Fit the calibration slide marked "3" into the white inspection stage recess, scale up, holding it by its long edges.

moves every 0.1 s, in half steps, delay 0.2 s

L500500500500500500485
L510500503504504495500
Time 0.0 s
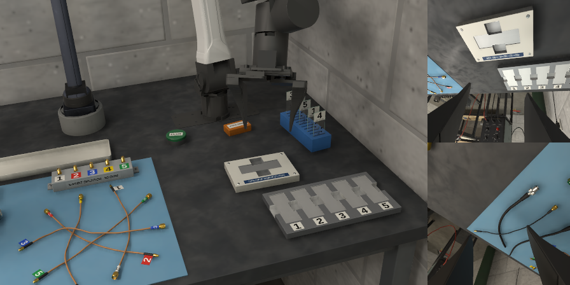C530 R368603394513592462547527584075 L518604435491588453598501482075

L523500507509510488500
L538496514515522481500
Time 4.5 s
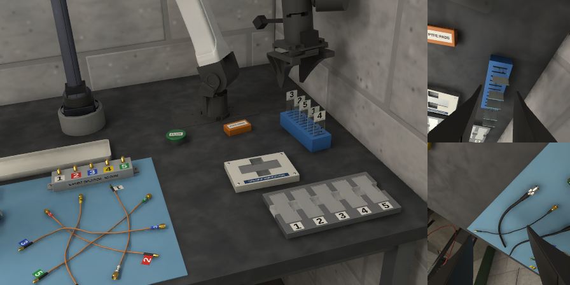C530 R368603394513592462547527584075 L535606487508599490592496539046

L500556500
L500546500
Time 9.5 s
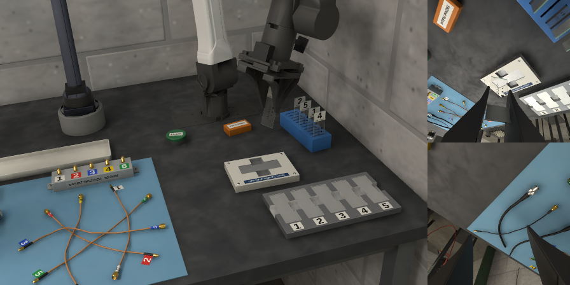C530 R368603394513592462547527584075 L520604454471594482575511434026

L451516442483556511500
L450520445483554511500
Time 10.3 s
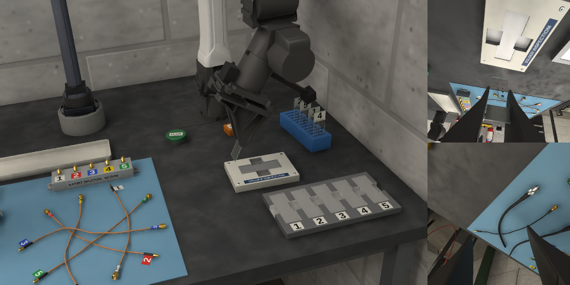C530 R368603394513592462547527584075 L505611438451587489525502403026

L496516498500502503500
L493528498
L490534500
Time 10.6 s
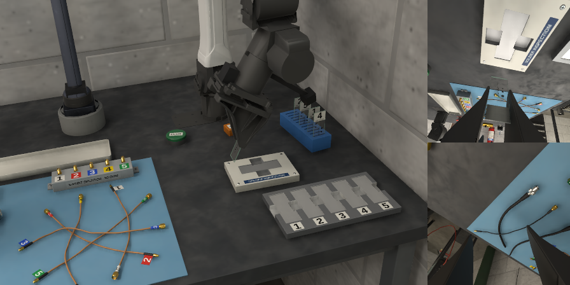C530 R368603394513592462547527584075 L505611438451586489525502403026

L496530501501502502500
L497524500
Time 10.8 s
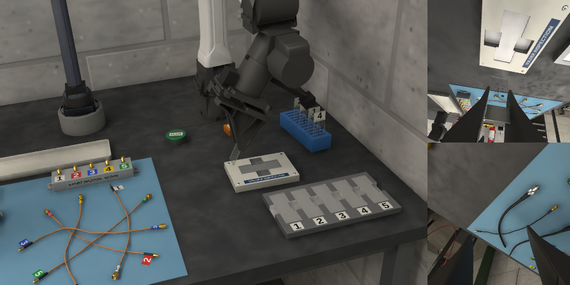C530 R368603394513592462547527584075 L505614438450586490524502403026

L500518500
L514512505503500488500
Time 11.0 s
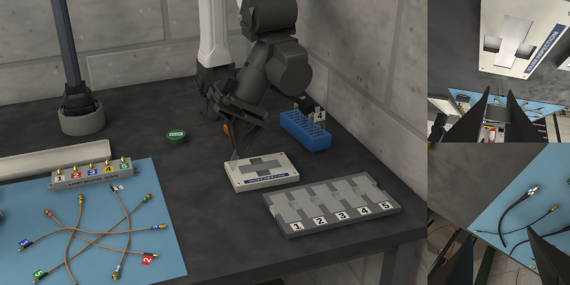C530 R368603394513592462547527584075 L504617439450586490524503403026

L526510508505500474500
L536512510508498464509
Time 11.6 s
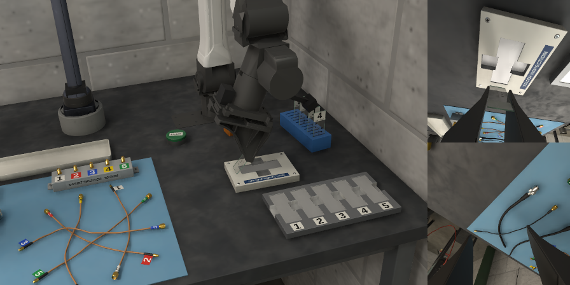C530 R368603394513592462547527584075 L509620440467594493524502403026

L525520506510500464500
L516516505506500475500
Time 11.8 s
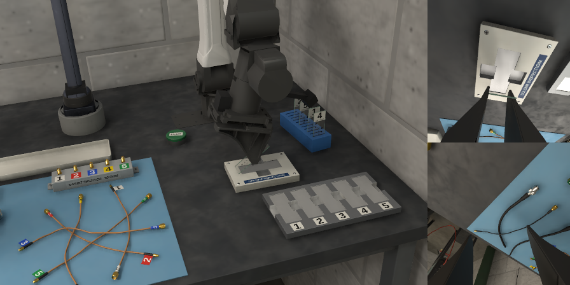C530 R368603394513592462547527584075 L512621440479598496524501403026

hold
hold
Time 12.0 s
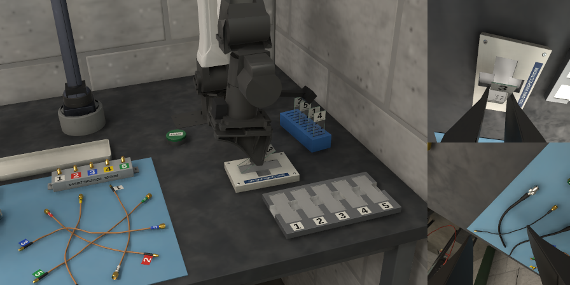C530 R368603394513592462547527584075 L514623441491600499524501403026

hold
L502510503505500491500
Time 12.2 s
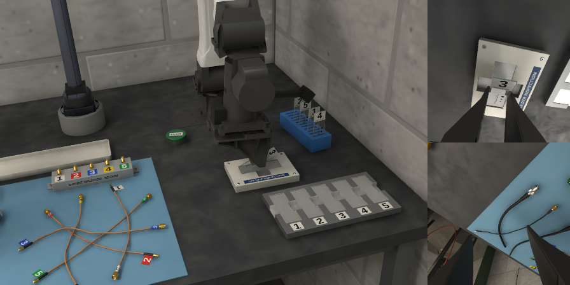C530 R368603394513592462547527584075 L515623441495600499524500403026

L501516502507500482500
L504520502
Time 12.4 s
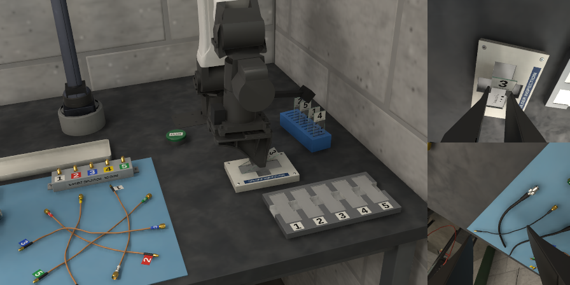C530 R368603394513592462547527584075 L515623441495600499524500403026

L505520504504500495500
L502518503
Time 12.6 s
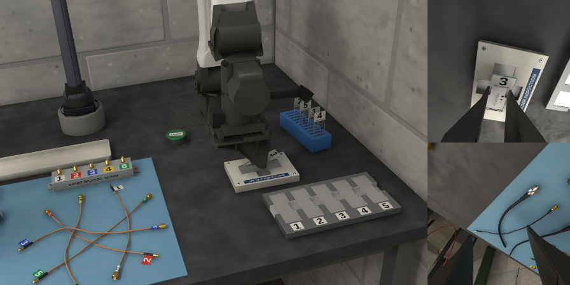C530 R368603394513592462547527584075 L515624441501600501524501403026

L500514503
hold
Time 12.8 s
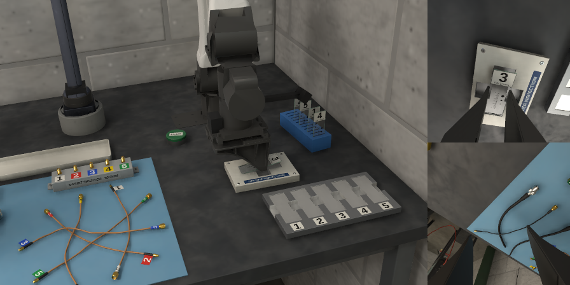C530 R368603394513592462547527584075 L516626441503600502525501403026

hold
hold
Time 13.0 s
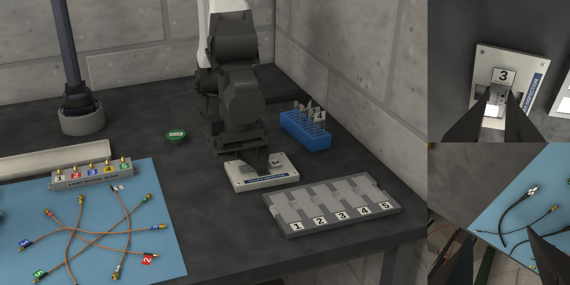C530 R368603394513592462547527584075 L516627441503600502525501403026

L496506501498500501500
L492504499
L492502499
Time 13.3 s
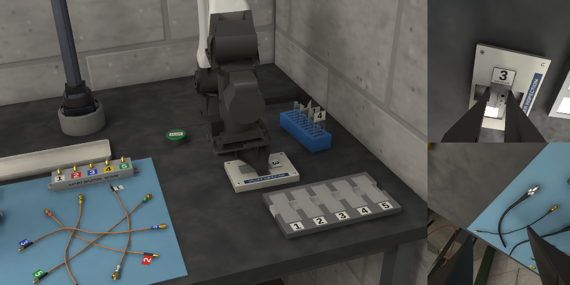C530 R368603394513592462547527584075 L516627441503600502525501403026

L494502499500500503500
hold
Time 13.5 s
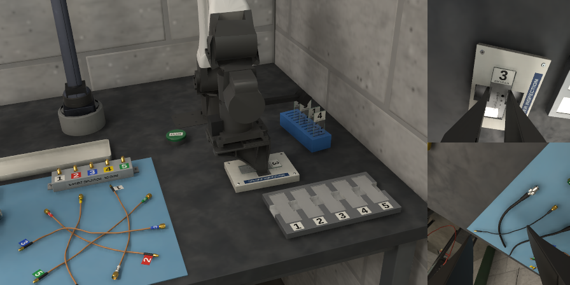C530 R368603394513592462547527584075 L515627441503600501525500403026

hold
L494502499498500501510
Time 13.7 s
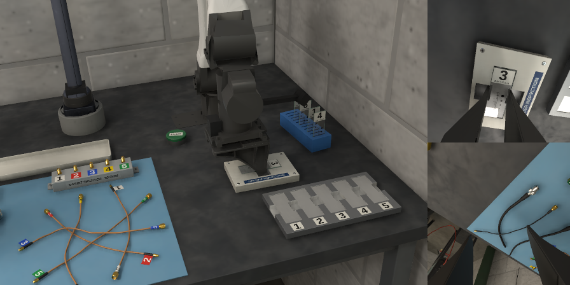C530 R368603394513592462547527584075 L515627441503600501525500403026

hold
hold
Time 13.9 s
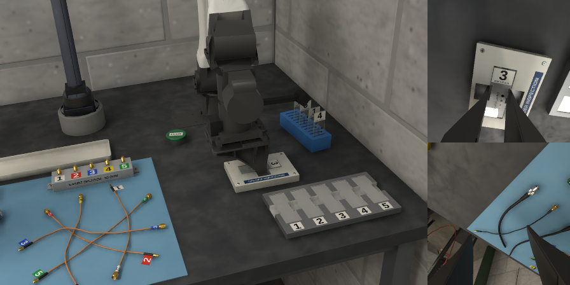C530 R368603394513592462547527584075 L515627441503600501525500403026

hold
L496498498
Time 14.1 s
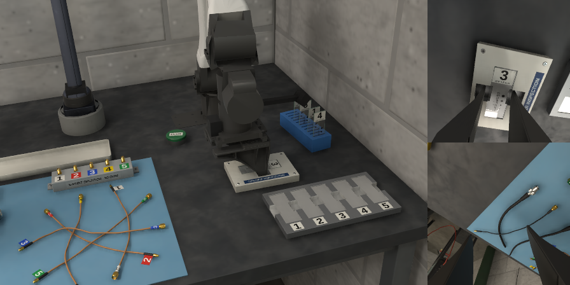C530 R368603394513592462547527584075 L515627441503600501525500403036

L498482497
L498462497496500501514
L493448498485500497500
L491444502473500491500
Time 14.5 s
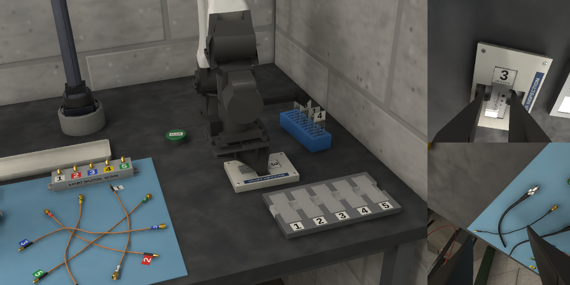C530 R368603394513592462547527584075 L515626441503600502525501403036

L486442505466500488500
L483444508465500487500
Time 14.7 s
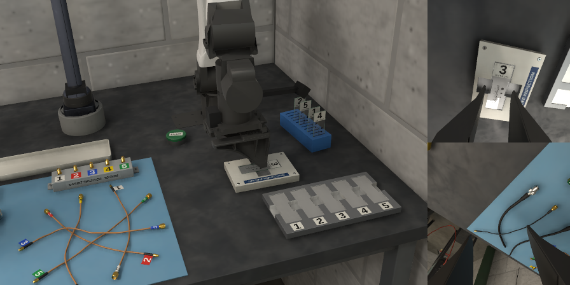C530 R368603394513592462547527584075 L515621441504600498525497403036

L483444508465498487500
L485448507469498489500
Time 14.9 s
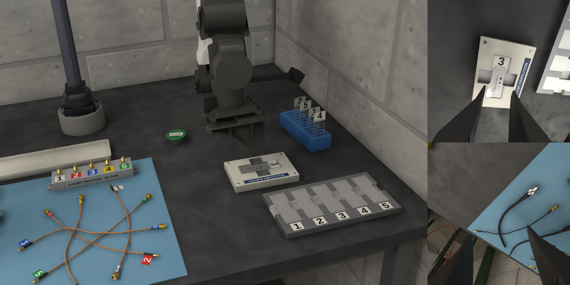C530 R368603394513592462547527584075 L514615441508599486524484404040

L491464505480500493500
L497486502490500497500
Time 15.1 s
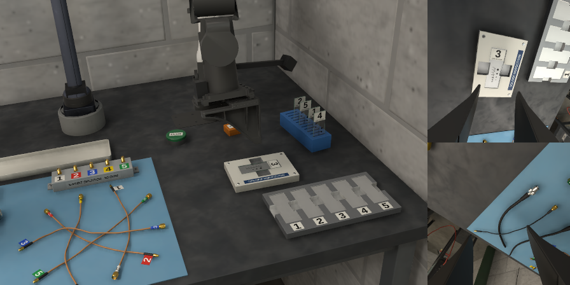C530 R368603394513592462547527584075 L512610441512596474524471407050

hold
hold
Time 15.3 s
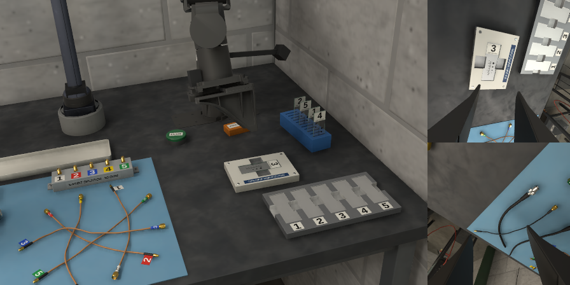C530 R368603394513592462547527584075 L511605442515593466523463410050

hold
hold
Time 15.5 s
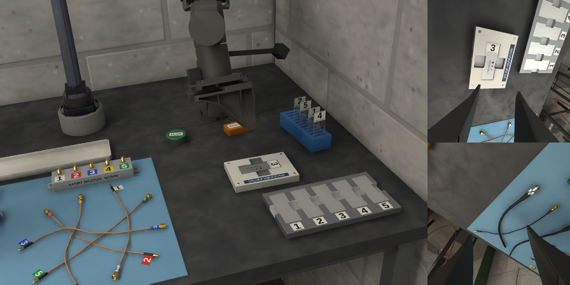C530 R368603394513592462547527584075 L511605442515593465523463410050

hold
hold
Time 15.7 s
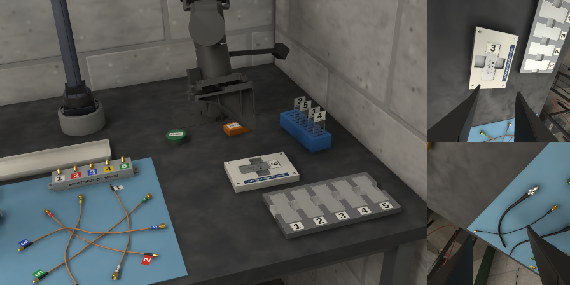C530 R368603394513592462547527584075 L511605442515593465523463410050

hold
hold
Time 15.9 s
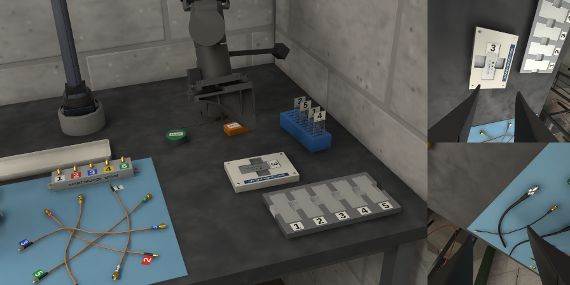C530 R368603394513592462547527584075 L511605442515593465523463410050

hold
hold
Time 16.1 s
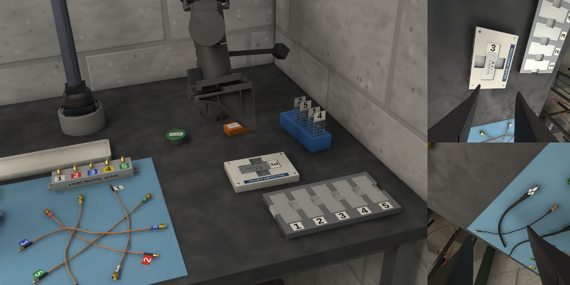C530 R368603394513592462547527584075 L511605442515593465523463410050

hold
hold
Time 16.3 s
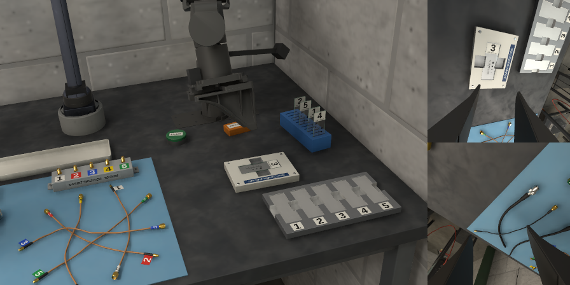C530 R368603394513592462547527584075 L511605442515593465523463410050

done
